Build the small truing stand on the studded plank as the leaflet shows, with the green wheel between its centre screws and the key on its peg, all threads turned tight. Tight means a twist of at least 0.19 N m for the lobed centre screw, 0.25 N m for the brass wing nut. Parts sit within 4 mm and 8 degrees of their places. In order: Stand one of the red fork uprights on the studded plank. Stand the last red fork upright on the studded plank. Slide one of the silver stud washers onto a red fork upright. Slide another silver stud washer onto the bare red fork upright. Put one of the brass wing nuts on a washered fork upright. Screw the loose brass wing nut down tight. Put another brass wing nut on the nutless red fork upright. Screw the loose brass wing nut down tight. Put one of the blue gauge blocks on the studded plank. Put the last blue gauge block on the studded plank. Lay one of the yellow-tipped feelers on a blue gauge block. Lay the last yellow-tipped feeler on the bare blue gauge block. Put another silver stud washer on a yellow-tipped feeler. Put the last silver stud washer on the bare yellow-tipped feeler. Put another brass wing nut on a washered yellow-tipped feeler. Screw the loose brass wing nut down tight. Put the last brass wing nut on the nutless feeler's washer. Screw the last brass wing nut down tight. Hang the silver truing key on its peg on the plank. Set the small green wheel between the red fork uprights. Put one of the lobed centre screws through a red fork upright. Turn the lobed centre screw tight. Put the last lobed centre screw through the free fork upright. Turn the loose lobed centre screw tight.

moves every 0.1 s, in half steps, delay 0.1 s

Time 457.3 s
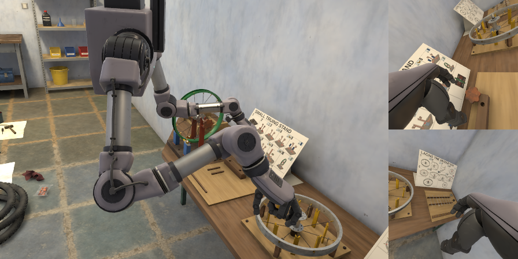C525 R559622398500600500593500464064t514507624i524586625m505587626r489540566l473538560e462606392 L578674578499600500408499540072t515497624i524410625m505409625r489460566l473462559e478619573

L528588465499530498500
L522570472501524497500
L512538483
L502514495500504500500
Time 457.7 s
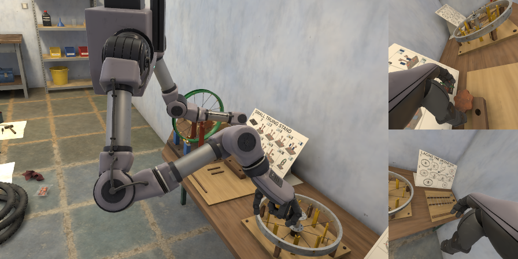C525 R559622398500600500593500464064t514507624i524586625m505587626r489540566l473538560e462606392 L582688573500600500416500554072t515497624i524410625m505409625r489460566l473462559e487617570

L498502501
hold
L503502501
L501520502
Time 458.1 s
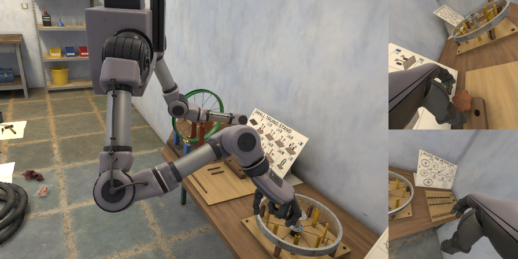C525 R559622398500600500593500464064t514507624i524586625m505587626r489540566l473538560e462606392 L582688572500600500416500555072t515497624i524410625m505409625r489460566l473462559e489616569

L500538504
L497540503502498499500
L499530503
L500520500500500500500
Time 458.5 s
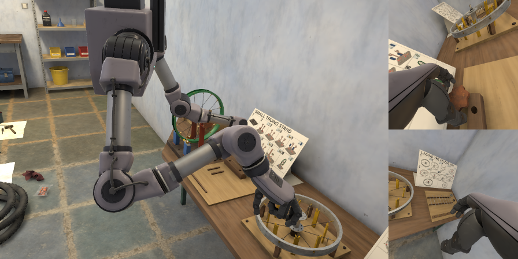C525 R559622398500600500593500464064t514507624i524586625m505587626r489540566l473538560e462606392 L582695573500600500416500554072t515497624i524410625m505409625r489460566l473462559e491615569

L502510499
L500504500
hold
hold
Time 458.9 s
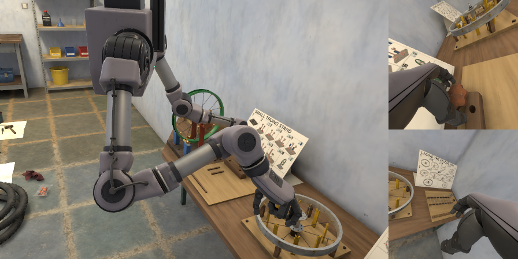C525 R559622398500600500593500464064t514507624i524586625m505587626r489540566l473538560e462606392 L582697573500600500416500555072t515497624i524410625m505409625r489460566l473462559e493615569

Lt500498500i500503500m500502500
Lt500495500i499506500m500505500
Lt500495500
Lt500495500i499506500m500505500
Lt500495500i499506500m500505500
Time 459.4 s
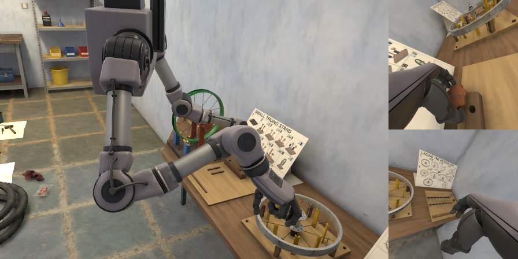C525 R559622398500600500593500464064t514507624i524586625m505587626r489540566l473538560e462606392 L582697573500600500416500555062t515492624i524416625m505414625r489460566l473462559e493615569

Lt500495500m500505500
Lt500495500i500501500m500505500
Lt500501500m500505500
Lm500501500
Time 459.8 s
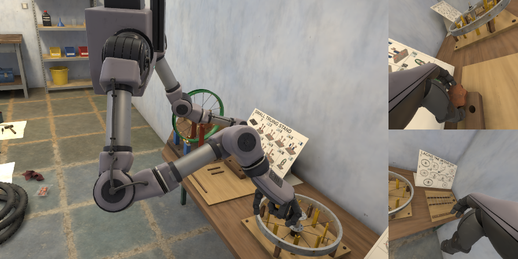C525 R559622398500600500593500464064t514507624i524586625m505587626r489540566l473538560e462606392 L582697573500600500416500555056t515490624i524419625m505420625r489460566l473462559e493615569

Lt500487499i499507500m500505499r500500499
Lt501472496i499513499m500510498r500500497l500500498
Lt503463492i499517497m500515496
Li499518497m500516496r500500497l500500497
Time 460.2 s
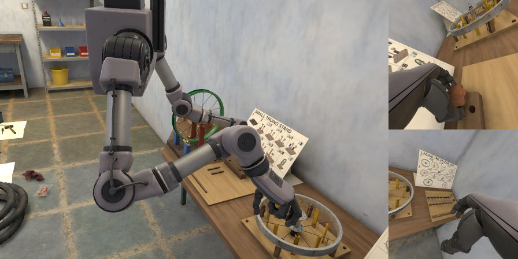C525 R559622398500600500593500464064t514507624i524586625m505587626r489540566l473538560e462606392 L582697573500600500416500555053t514487624i524420625m505420625r489460564l473462558e493615569

L500492500t504465491i498520496m500518495r500500497
L500482500l500500498
L500462500r500500497l500500498
L503444501
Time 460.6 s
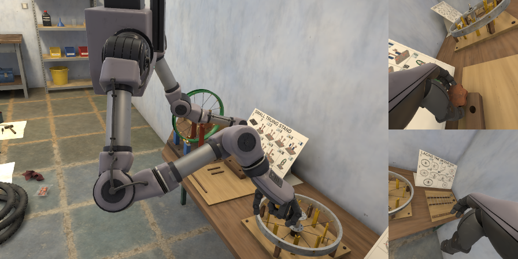C525 R559622398500600500593500464064t514507624i524586625m505587626r489540566l473538560e462606392 L582695573500600500416500555052t514487624i523420625m505421625r489460561l473462555e492615569

L503432501r500499497l500499498
L501434502
L500460500r500499498l500499498
L500484500
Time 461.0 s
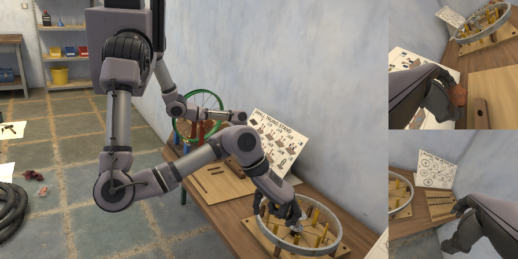C525 R559622398500600500593500464064t514507624i524586625m505587626r489540566l473538560e462605392 L582682573500600500416500555052t514487624i523420625m505421625r488459558l473461553e486617570

Lr500499499l500499498
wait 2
Lt504465491r500499499
L501498502
hold
L503498501
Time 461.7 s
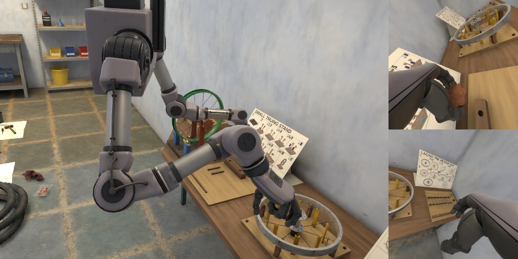C525 R559622398500600500593500464064t514507624i524586625m505587626r489540566l473538560e462606392 L582682573500600500416500555052t515487624i523420625m505421625r488457556l472460551e486617570

hold
hold
hold
L498470501496494506500
L498440501491486515500
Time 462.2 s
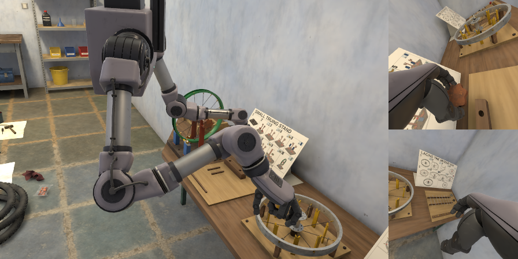C525 R559622398500600500593500464064t514507624i524586625m505587626r489540566l473538560e462606392 L582681573499600500416500554052t515487624i523420625m505421625r488457556l472460551e486617571

L498412501488482521500
L496396502484478523500
L495388502481476526500
L495386502479476527500
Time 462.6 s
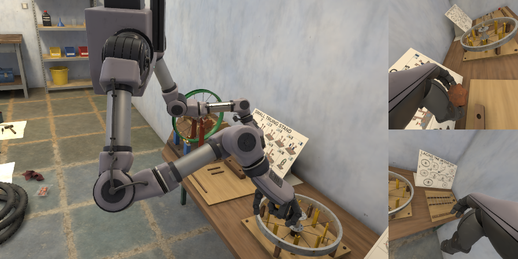C525 R559622398500600500593500464064t514507624i524586625m505587626r489540566l473538560e462606392 L581666573488599491411493545052t515487624i523420625m505421625r488457556l472460551e487616573

L496386500479476525500
L495390502479476525500
L493390503479476525500
L495388502478478523500
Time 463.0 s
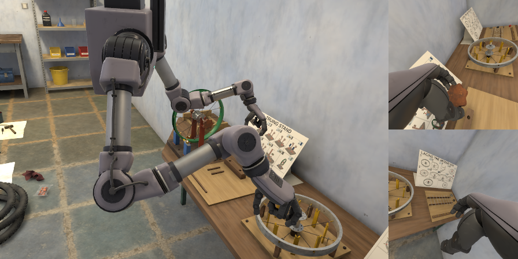C525 R559622398500600500593500464064t514507624i524586625m505587626r489540566l473538560e462605392 L579641572473592472406481529052t515487624i523420625m505421625r488457556l472460551e493612581

L495386502475478522500
L493390503475476522500
L491390504474476521500
L492394502474478521500t505465491m500517496l500499500
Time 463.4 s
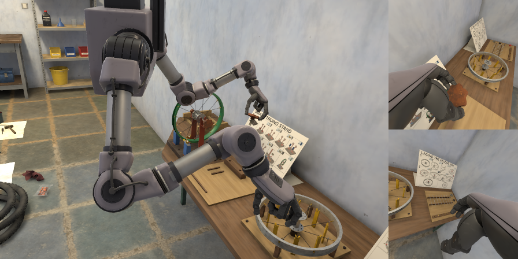C525 R559622398500600500593500464064t514507624i524586625m505587626r489540566l473538560e462605392 L577621572467583455406472518052t515487624i523420625m505421625r488457556l472460551e496607589

L492404502477480517500
L495420502480484514500
L496456502488490508500
L498482501
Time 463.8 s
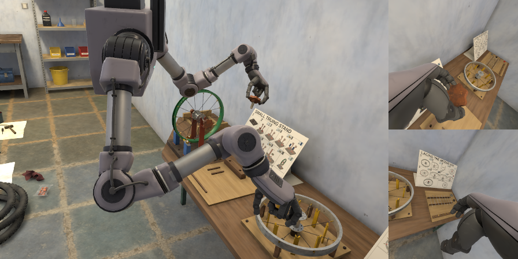C525 R559622398500600500593500464064t514507624i524586625m505587626r489540566l473538560e462605392 L576600572465570437408463510052t516487624i523420625m505421625r488457556l472459551e498599600

hold
hold
B500501501
B498507507
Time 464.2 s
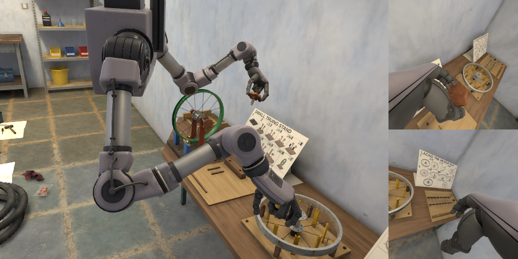C525 R559622398500600500593500464064t514507624i524586625m505587626r489540566l473538560e462606392 L575599572466569437408462509052t516487624i523420625m505421625r488457556l472459551e498599601

B495518519
L500498504 B492531533
B489544547
B485553557
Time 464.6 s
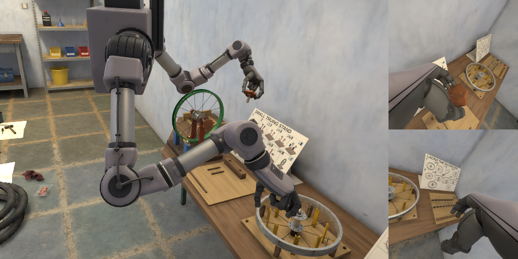C525 R563622414500600500596500471064t514507624i524586625m505587626r489540566l473538560e468605405 L568599588470569434407462503052t516487624i523420625m505421625r488457556l472459551e487599615

B483559564
B481563568
Lt502465491 B481564570
B482561567
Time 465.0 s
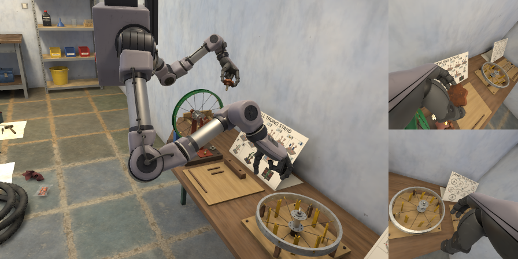C525 R569622461500600500599500488064t514507624i524586625m505587626r489540566l473538560e477606435 L542599633482569430408463486052t516487624i523420625m505421625r488457556l472459551e456599646

B483557562
B486550554
B489539543
B493527530
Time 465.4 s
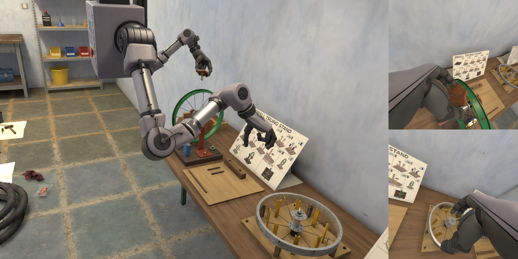C525 R567622500500600500600500504064t514507624i524586625m505587626r489540566l473538560e479606457 L514599666493569428412463472052t514487624i523420625m505421625r488457556l472459551e432599662

B496513515
hold
hold
hold
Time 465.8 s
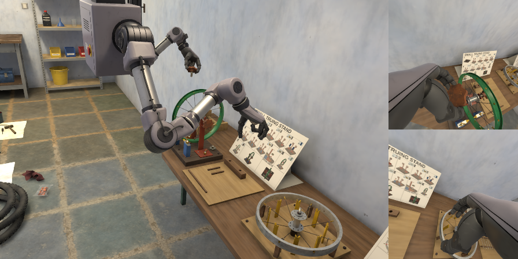C525 R565622514500600500600500509064t514507624i524586625m505587626r489540566l473538560e480606465 L502599676497569428413463467052t514487624i523420625m505421625r488457556l472459551e421599668

hold
hold
hold
L497528499489492501500
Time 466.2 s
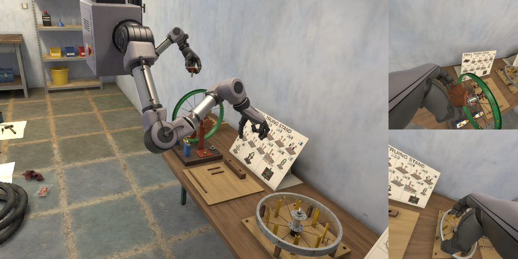C525 R565622513500600500600500509064t514507624i524586625m505587626r489540566l473538560e480606465 L503599676497569428413462468052t514487624i523420625m505421625r488457556l472459551e421599668

L495558498477484502500t505465491m500517495
L489590494465476505500
L490600493460472505500
L489612494458468504500
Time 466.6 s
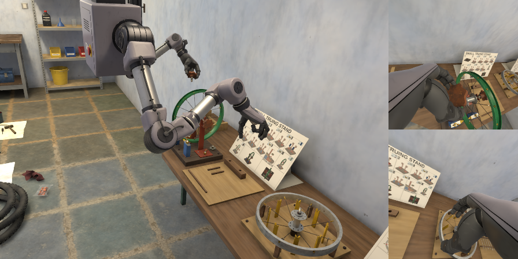C525 R565622513500600500600500509064t514507624i524586625m505587626r489540566l473538560e480606465 L502609675503559419417457465052t515487624i523420625m505421625r488457556l472459551e414602667

L488612492457466502500
L488612492457466502500
L490614492455468503500
L489616490455468503500
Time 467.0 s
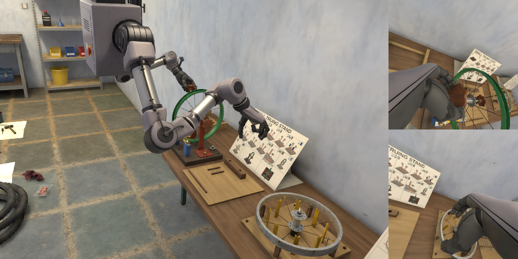C525 R565622514500600500600500509064t514507624i524586625m505587626r489540566l473538560e480606465 L500633673524528407427442463052t516487624i523420625m505421625r488457556l472459551e402608660

L489608490459470501500
L489594490465472501500
L492576493470476503500
L496544495483486501500
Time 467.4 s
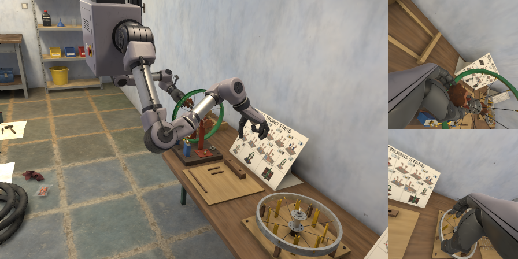C525 R565622513500600500600500509064t514507624i524586625m505587626r489540566l473538560e480606465 L499651671541505409434432467052t516487624i523420625m505421625r488457556l472459551e402611655

L499516498
hold
hold
hold
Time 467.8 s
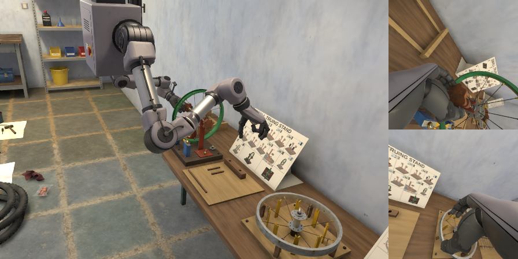C525 R565622514500600500600500509064t514507624i524586625m505587626r489540566l473538560e480606465 L499657671546498411436430468051t516487624i523420625m505421625r488457556l472459551e402612654

hold
hold
L502498499
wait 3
L501498497501502502500
L501498493503504503500
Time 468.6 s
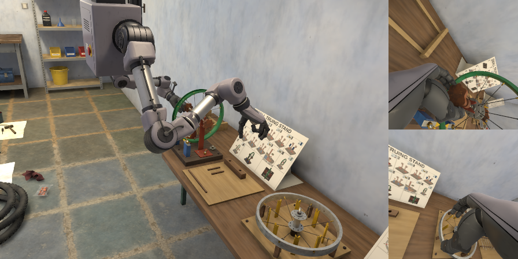C525 R565622514500600500600500509064t514507624i524586625m505587626r489540566l473538560e480606465 L499657671546498411436430468051t516487624i523420625m505421625r488457556l472459551e402612654

L503498492
L503500492
L504500494
L504498494
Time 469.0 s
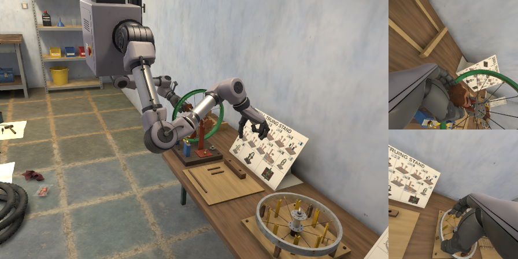C525 R565622513500600500600500509064t514507624i524586625m505587626r489540566l473538560e480606465 L499657669545500411437429468051t516487624i523420625m505421625r488457556l472459551e402613653

L504498494t502465491
L504498494
hold
hold
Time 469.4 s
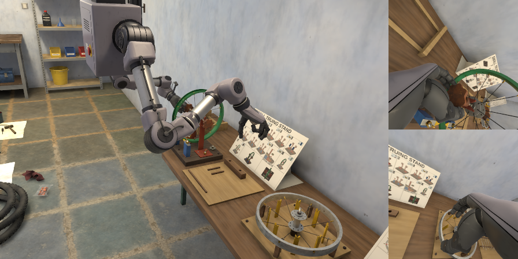C525 R565622514500600500600500509064t514507624i524586625m505587626r489540566l473538560e480606465 L500657668545500411437429468051t514487624i523420625m505421625r488457556l472459551e402613652

L500500500
hold
hold
Lt505465491
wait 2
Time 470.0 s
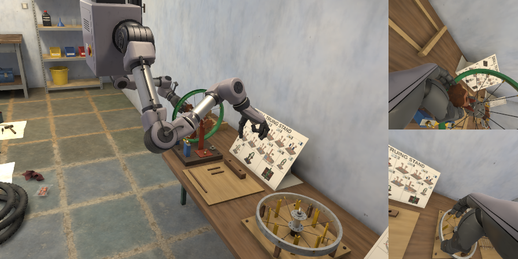C525 R565622514500600500600500509064t514507624i524586625m505587626r489540566l473538560e480606465 L500657668545500411437429468051t514487624i523420625m505421625r488457556l472459551e402613652

hold
L505498491
L509498485
L511500480
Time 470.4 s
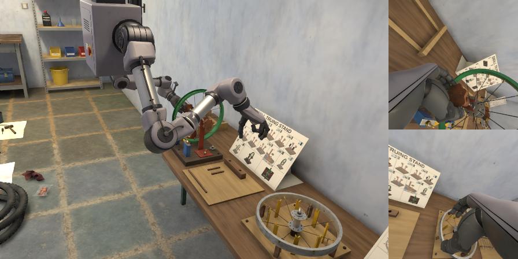C525 R565622514500600500600500509064t514507624i524586625m505587626r489540566l473538560e480606465 L500657667545500411437429468051t515487624i523420625m505421625r488457556l472459551e402613651

L510500482503500497500
L506500489514500474500
L502500495525500449500
L500500500533500437500
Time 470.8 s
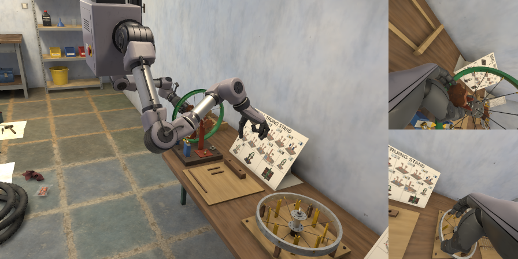C525 R565622513500600500600500509064t514507624i524586625m505587626r489540566l473538560e480606465 L502657663545501410429439464051t515487624i523420625m505421625r488457556l472459551e402615649

L501498502532500439500
L501498502519500460500
L499498503508500483500
hold
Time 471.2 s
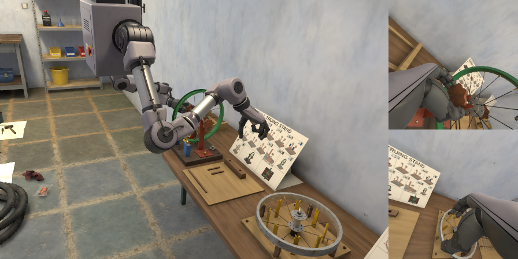C525 R565622513500600500600500509064t514507624i524586625m505587626r489540566l473538560e480606465 L502657663545501410414473457051t515487624i524420625m505421625r488457556l472459551e403614650

hold
Lt503473495i499515498m500513497
Lt501491499i500505499m500505499
Lt500501500i500499500m500499500
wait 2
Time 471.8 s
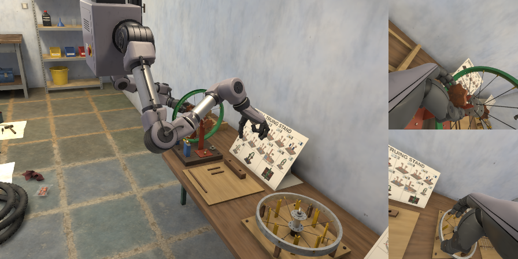C525 R565622513500600500600500509064t514507624i524586625m505587626r489540566l473538560e480606465 L502657664545501410414474457056t515489624i524418625m505419625r488457556l472459551e403614650

L500500500t501500500i500499500m500499500
L497500503t501502500i500497500m500498500
L488500523t501504500i500496500m500496500
L479500540
L483500534t500502500i500499500m500499500r500501502l500501502
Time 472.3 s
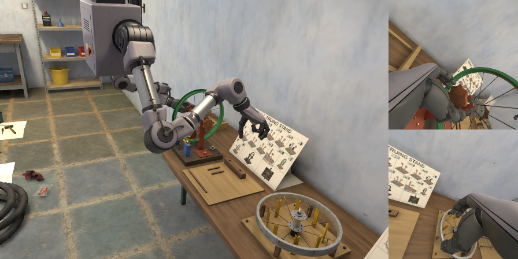C525 R565622514500600500600500509064t514507624i524586625m505587626r489540566l473538560e480606465 L500657668545501411414474457063t516492624i524414625m505415625r488457556l472459551e403613653

Lt499500500i500502500m500501500r500501505l501502505
L500502500t499498500i500503500m500502500r500503506l501503506
Lr500502506l500502505
Lt500498500r500501505l500501504
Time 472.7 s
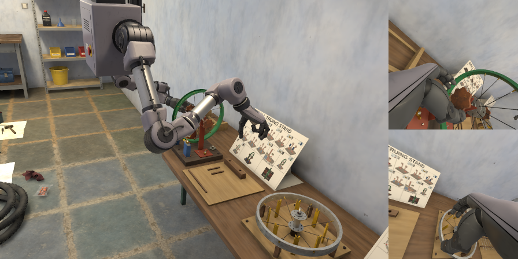C525 R565622514500600500600500509064t514507624i524586625m505587626r489540566l473538560e480606465 L499657670545501410414474457060t515491624i524416625m505416625r489460562l473463557e404612654

Ll500500502
Lt516493501i501490499m500496501r500500503
Lt543469494i503471494m500483502r500500517l500500506
Lt554446477i505454484m500456495r499474549l499492530
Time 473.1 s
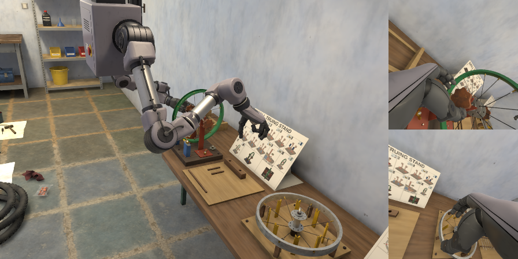C525 R565622514500600500600500509064t514507624i524586625m505587626r489540566l473538560e480606465 L499657670545501410414474457060t524487625i524411625m505414626r489460566l473463559e404612654

Lt537429460i505454475m500442481r494422547l491455544
Lt499433456i503473482r491402517l484420522
Lt485457471i501489490m500478486r493425488l485429500
Lt487483489i501494494m500491492l492461485
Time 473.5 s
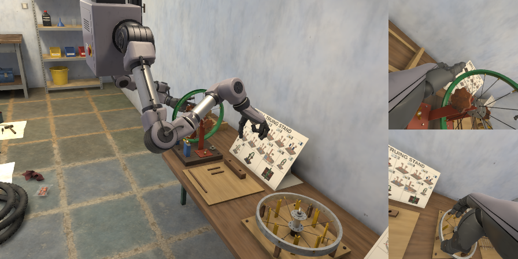C525 R565622514500600500600500509064t514507624i524586625m505587626r489540566l473538560e480606465 L499657670545501410414474457030t564403578i530361602m505354609r481368609l459392597e404612654

Lt494498500i499507507m500502502r499491492
Lt496513509i496536524m500539518r502518511l501502502
Lt489527512i493570529m500588506r507570513l508538514
Lt477539508i492580515m500594469r508596480l515573496
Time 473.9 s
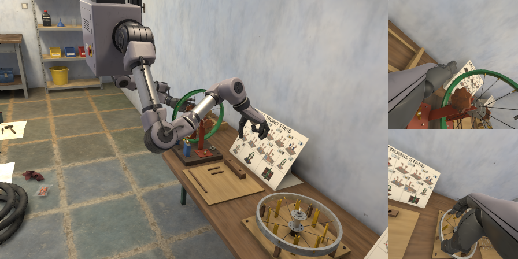C525 R565622514500600500600500509064t514507624i524586625m505587626r489540566l473538560e480606465 L499657670545501410414474457013t557405582i527381618m505375621r482371610l457385593e404612654

Lt467543497i495555502m500562450r506575454l514571470
Lt473532493r502531453l508540459
Lt487516495
Lt493506495i500498501m500501496r500500492
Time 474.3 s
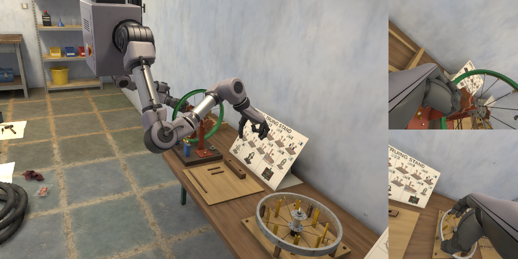C525 R565622514500600500600500509064t514507624i524586625m505587626r489540566l473538560e480606465 L499657670545501410414474457000t530452586i520457623m505456576r489460569l473463565e404612654

L503502501500498500500t494503495i500498501l500500495
L513514500503488501500t494504496m500500499r500500498
L524528500503478503500t494503495
L530536499505472502500t494503496l500500499
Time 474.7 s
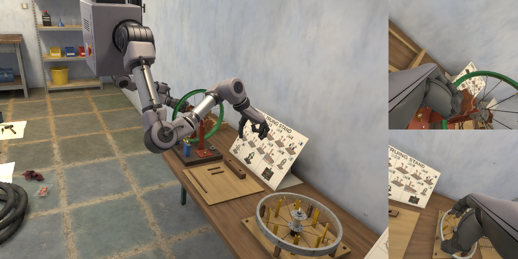C525 R565622514500600500600500509064t514507624i524586625m505587626r489540566l473538560e480606465 L502659670551502414417474450000t530454586i520462621m505457574r489460566l473463560e404613652

L532534498506472504500t494503496i501493503
L527522488503482503500
L520508476t497501497i500496501
L508490479t499500497
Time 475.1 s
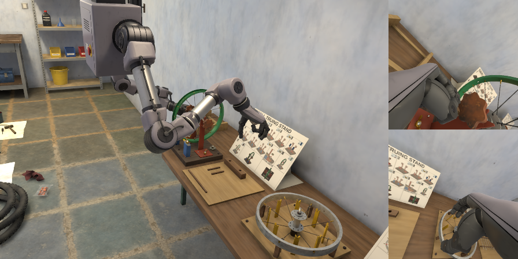C525 R565622513500600500600500509064t514507624i524586625m505587626r489540566l473538560e480606465 L508664668562505421425474439000t524458582i520456623m505457574r489460566l473463560e405616647

L497478488
L496468500i500497501
L503460501t498499499i500498501
L497456497i500502500
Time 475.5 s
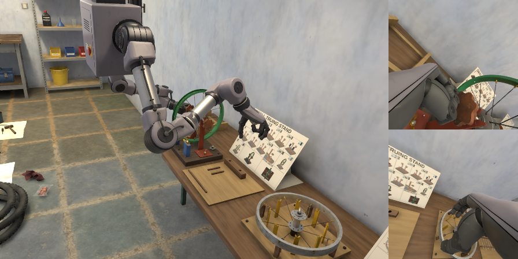C525 R565622514500600500600500509064t514507624i524586625m505587626r489540566l473538560e480606465 L508659667562505422425474439000t523458581i521449626m505457574r489460566l473463560e400616645

L487456491t498499499i500504499
L474462487t499498500
L466470483
L458490480i499507498
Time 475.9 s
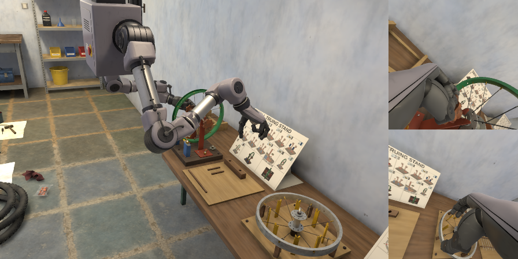C525 R565622514500600500600500509064t514507624i524586625m505587626r489540566l473538560e480605465 L505651665562506422425475439000t521456581i521447626m505457574r489460566l473463560e394616645

L454508477i499508497
L458528480i499509497
L460550481i499508497
L472566487
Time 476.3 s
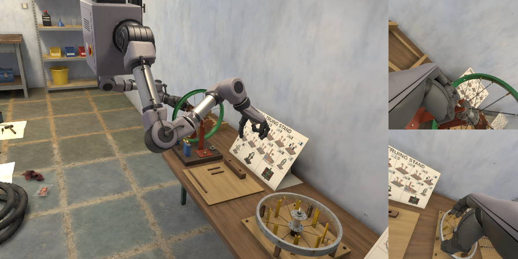C525 R565622514500600500600500509064t514507624i524586625m505587626r489540566l473538560e480606465 L497653661562505421425475439000t521457581i520462621m505457574r489460566l473463560e384615643

L497556499t500499500
L518544510i500496502
L526536514
L540522521i501493503
